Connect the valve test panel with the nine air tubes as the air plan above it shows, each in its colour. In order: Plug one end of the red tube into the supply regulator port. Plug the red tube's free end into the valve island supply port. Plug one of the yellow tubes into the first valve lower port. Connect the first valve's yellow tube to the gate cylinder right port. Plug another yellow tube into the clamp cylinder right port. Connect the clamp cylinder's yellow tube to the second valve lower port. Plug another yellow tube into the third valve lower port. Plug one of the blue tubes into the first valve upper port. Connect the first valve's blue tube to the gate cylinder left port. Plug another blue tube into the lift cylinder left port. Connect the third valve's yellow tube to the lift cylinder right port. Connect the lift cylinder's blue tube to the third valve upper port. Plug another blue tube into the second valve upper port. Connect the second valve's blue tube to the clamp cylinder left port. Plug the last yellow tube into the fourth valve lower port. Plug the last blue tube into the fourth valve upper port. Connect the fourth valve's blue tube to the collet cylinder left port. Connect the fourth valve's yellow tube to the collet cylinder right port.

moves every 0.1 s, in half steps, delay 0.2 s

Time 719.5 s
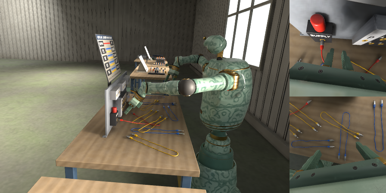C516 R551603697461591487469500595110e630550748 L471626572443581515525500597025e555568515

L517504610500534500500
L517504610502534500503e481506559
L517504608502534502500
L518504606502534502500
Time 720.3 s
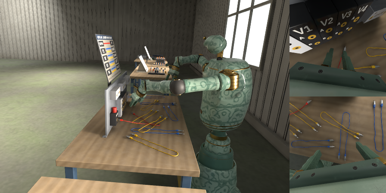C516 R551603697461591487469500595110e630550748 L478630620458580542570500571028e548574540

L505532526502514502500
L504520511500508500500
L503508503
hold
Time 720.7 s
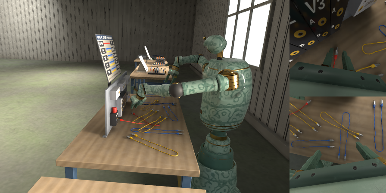C516 R551603697461591487469500595110e630550748 L480638629464580548580500559028e548581550

hold
hold
L500508500500498500500
L498520500
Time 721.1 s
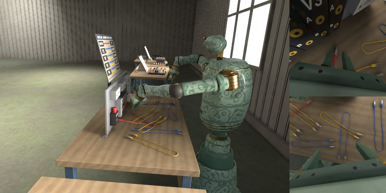C516 R551603697461591487469500595110e630550748 L480638629465580549581500559028e549582551

L498532500498496500500
L500538500
L500536500498498500500
L500530498
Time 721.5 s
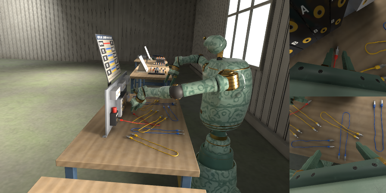C516 R551603697461591487469500595110e630550748 L479644629464581547580500560028e549584553

L500520500
L500512500
L502506500
L502504498
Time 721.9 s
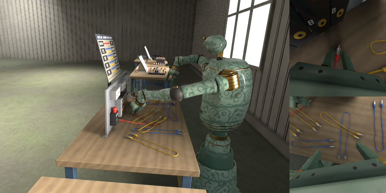C516 R551603697461591487469500595110e630550748 L479650629464581547579500561028e550587556

hold
hold
L502506498500500498472
hold
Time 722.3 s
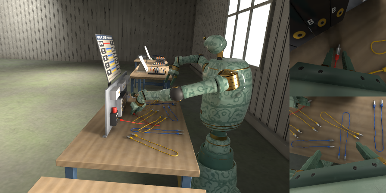C516 R551603697461591487469500595110e630550748 L479650629464581547579500561028e550588556

hold
hold
L503504503
L503496503
L502486500e495484495
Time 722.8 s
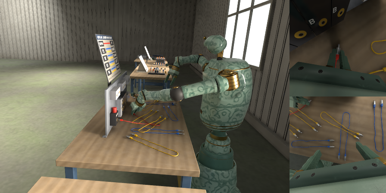C516 R551603697461591487469500595110e630550748 L479650629464581547579500561013e551588555

L499468494500496500500
L500458484500490502500
L500460471500480500500
L498464461500472500500
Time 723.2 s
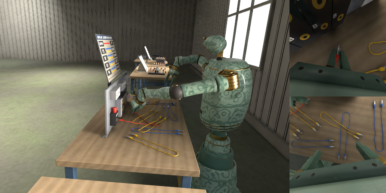C516 R551603697461591487469500595110e630550748 L479645628463581546578500563013e549585554

L496468452500466500500
L497472450500464500500
L499472449500462498500
L499472449500462498500
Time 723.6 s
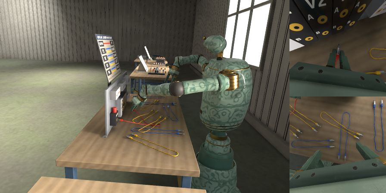C516 R551603697461591487469500595110e630550748 L478638619453580537561500579013e548578545

L497472448498462500500
L497472448498462500500
L499472449500462498500e502470482
L499474451500464498500
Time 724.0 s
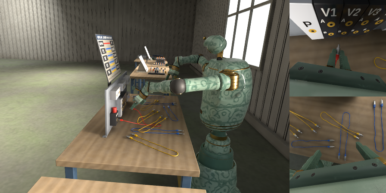C516 R551603697461591487469500595110e630550748 L478632608445580522537500593013e548572538

L493482458498470500500
L486492468498476500500
L485500482500486500500
L487504495500494500500
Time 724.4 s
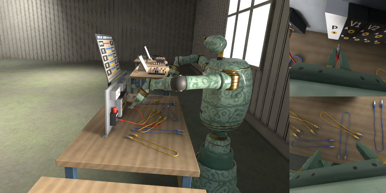C516 R551603697461591487469500595110e630550748 L477627599442581509515500599013e548567535

L492502498
hold
hold
hold
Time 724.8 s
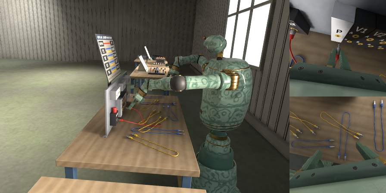C516 R551603697461591487469500595110e630550748 L474628596441581504508500600013e548567537

hold
hold
hold
L491500496
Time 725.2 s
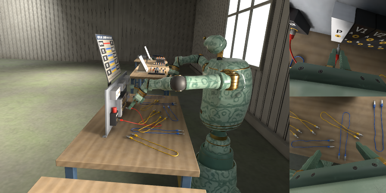C516 R551603697461591487469500595110e630550748 L474627596441581504508500600013e548567537

L481500492
L475498493
L475498494
L476498497
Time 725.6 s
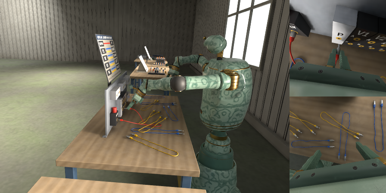C516 R551603697461591487469500595110e630550748 L471628595442581504508500600013e548568537

L478498499
L480500500
L481500502
L479500502
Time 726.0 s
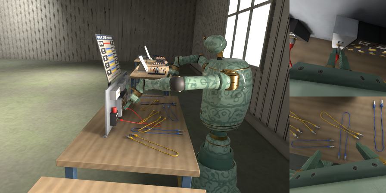C516 R551603697461591487469500595110e630550748 L466628595442581504508500600013e547569541

L477498501
L479498502
L485498501
L494498499
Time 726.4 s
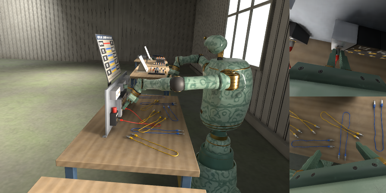C516 R552603697461591487469500595110e630550748 L463628595443582504508500600013e547570544

L502498500
hold
L502498500
hold
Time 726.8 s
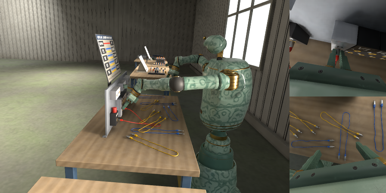C516 R551603697461591487469500595110e630550748 L463628595442581504507500600013e547570543

hold
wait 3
L504498501
hold
hold
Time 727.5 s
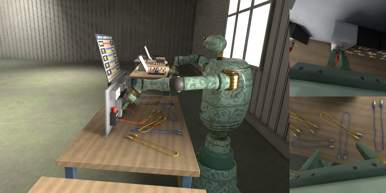C516 R551603697461591487469500595110e630550748 L463628595442581504508500600013e547570543

L504498501500500498510
hold
hold
hold
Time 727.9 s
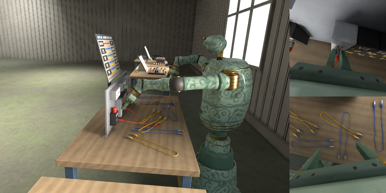C516 R551603697461591487469500595110e630550748 L464628595442581505508500600023e547570543

hold
L500500500
L500500498500498500477
hold
hold
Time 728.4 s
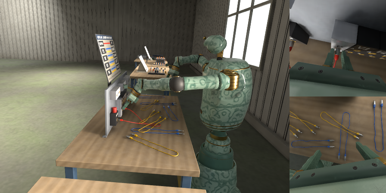C516 R551603697461591487469500595110e630550748 L464628595442581504507500600023e547570543

hold
hold
hold
L496500501
L492500500500500498500
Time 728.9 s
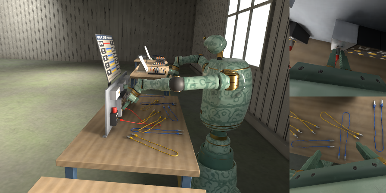C516 R551603697461591487469500595110e630550748 L464628595442581504507500600013e547570543

L485498501500502498500
L479498502500502498500
L477500501500500502500
L481500502499498504500
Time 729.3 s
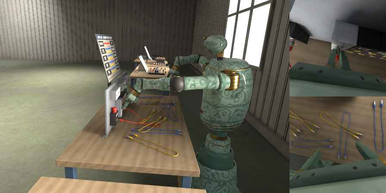C516 R552603697461591487469500595110e630550748 L463628595445583505508500600013e547570545

L481500502501500506500
L481500502501502506500
L482500500501504504500
L481498502502504502500
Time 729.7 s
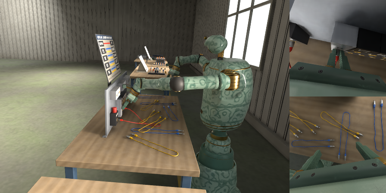C516 R552602697461591487469500595110e630550748 L463628595445584504507500600013e547571547

hold
L481498502500500502500
L483498502
L487500501501502506500
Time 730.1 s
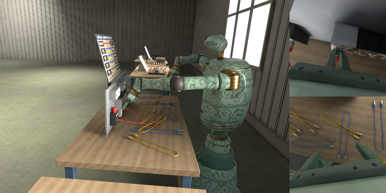C516 R552602697461591487469500595110e630550748 L463628595446584504508500600013e547571547

L496500501
L502500500
L504500501
hold
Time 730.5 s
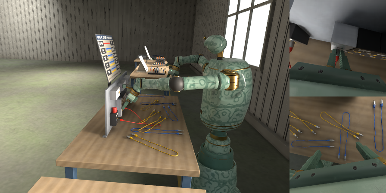C516 R551603697461591487469500595110e630550748 L463628595445583504507500600013e547570546

hold
hold
L503498503500500498512
hold
hold
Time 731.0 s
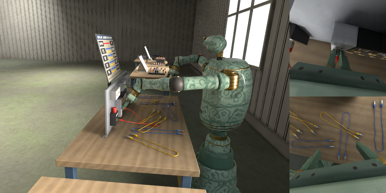C516 R551603697461591487469500595110e630550748 L463628595444583504508500600013e547570545

hold
L502498498
L507492497e500488492
L515484499e501482484
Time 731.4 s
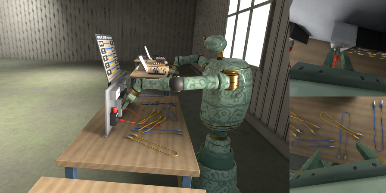C516 R551603697461591487469500595110e630550748 L463628595445583504508500600025e547570545

L527472500e502478474
L537466500500502500500e503474466
L541470507500510500500
L541478519500518500500
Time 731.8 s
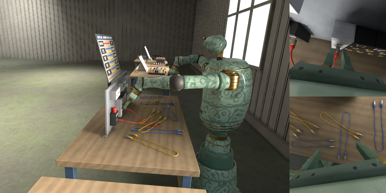C516 R551603697461591487469500595110e630550748 L467624595445583504508500600025e547567541

L538490531500526500500
L536500541500534500500
L535508545502538500500
L537508545502538500500
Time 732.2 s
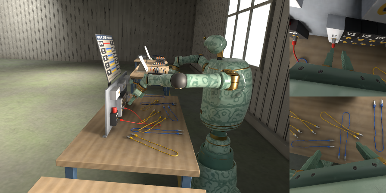C516 R551603697461591487469500595110e630550748 L475619599445583511521500598025e548564535

L538506543500536500500
L537506545500536500503
L537508545502538500500
L538508543502538500500
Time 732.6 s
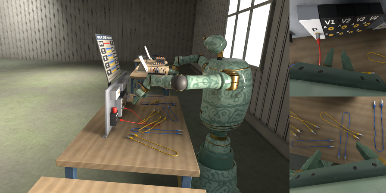C516 R551603697461591487469500595110e630550748 L482621608449583525544500590025e549566533

L538506543502538500500
L539508545502538500500e498508508
L540508543502536502500
L538506541502536502500
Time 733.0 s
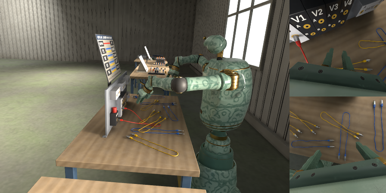C516 R551603697461591487469500595110e630550748 L491623619460582540571500571028e549569534

L538506541502538500500
L540506543502538498500
L540508543502536500500
L540508541502538500500
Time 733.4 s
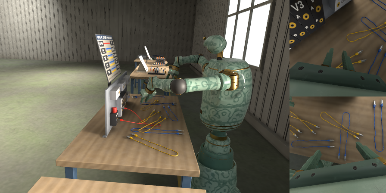C516 R551603697461591487469500595110e630550748 L500625628472581551588500548028e548572536

L541506540500538500500
L541506540500536500500
L539508539502536500500
L539510539502538500500
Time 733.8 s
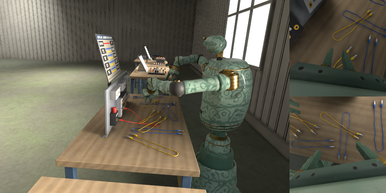C516 R551603697461591487469500595110e630550748 L508627638488581557598500521028e548576542

L535520534502538500500
L531526527502536500500
L526534520502534500500
L519538516500532500500
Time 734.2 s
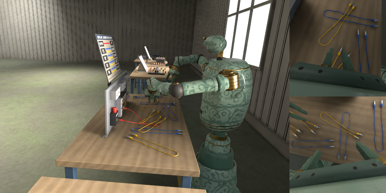C516 R551603697461591487469500595110e630550748 L517630646505580559600500492028e549581550

L514530511500524500500
L509518506500516500500
L506508501
hold
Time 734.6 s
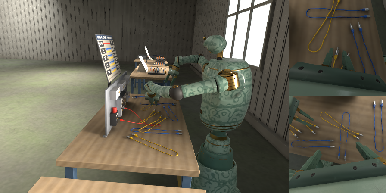C516 R551603697461591487469500595110e630550748 L521636650518580557596500470028e550587558

hold
hold
L500500500
L500502500
L500510500
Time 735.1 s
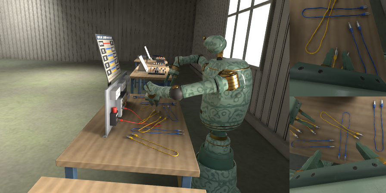C516 R551603697461591487469500595110e630550748 L522638650521580556594500466028e551588559

L500520500500498502500
L500530500
L500538500500496500500
L500538500
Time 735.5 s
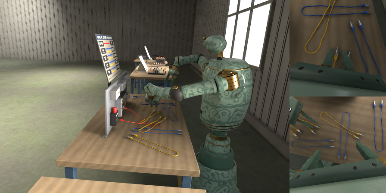C516 R551603697461591487469500595110e630550748 L521642650520580556594500467028e551589560

L500532500
L500522500
L500514500498500502500
hold
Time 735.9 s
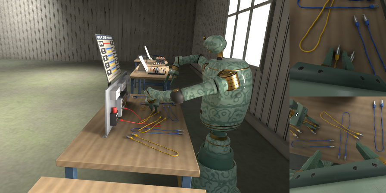C516 R551603697461591487469500595110e630550748 L521649650519580557595500468028e553593562

hold
L500506498500500500500
hold
L500506498500500500472
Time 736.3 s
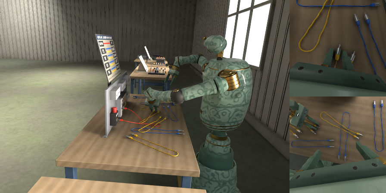C516 R551603697461591487469500595110e630550748 L521650650519581556595500468028e553593562

hold
hold
hold
hold
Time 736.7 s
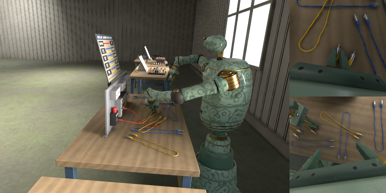C516 R551603697461591487469500595110e630550748 L521650650519580557595500468013e553594562

L502498500
L500488500e495484495
L498468500500496500500
L495452497500490500500
L490452492500480500500
L486454489500472500500
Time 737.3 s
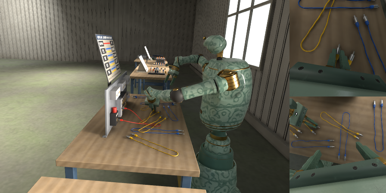C516 R551603697461591487469500595110e630550748 L521647650518580557595500469013e552591561

L483456486500466500500
L481458486498464500500
L479462483498464500500
L478466481498464500500
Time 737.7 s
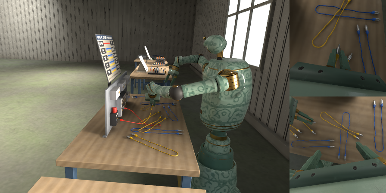C516 R551603697461591487469500595110e630550748 L518637648506581559599501489013e550585553

L475476476500464500500
L470488469498464500500
L469494465498464498500
L465498464498462500500
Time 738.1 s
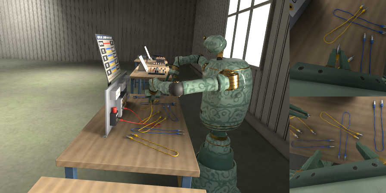C516 R551603697461591487469500595110e630550748 L512630644490581557598501517013e548578547

L467500464498462500500
L465500462498464500500e500480484
L466498460500464500500e499480485
L468500460498462500500
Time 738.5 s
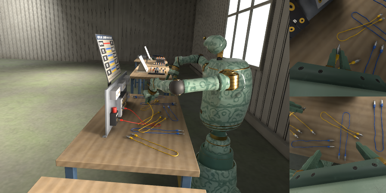C516 R551603697461591487469500595110e630550748 L505629636475582551589500545013e548574542

L467500462498462500500
L467500462498462500500
L468500460498464498500
L466500458498464498500
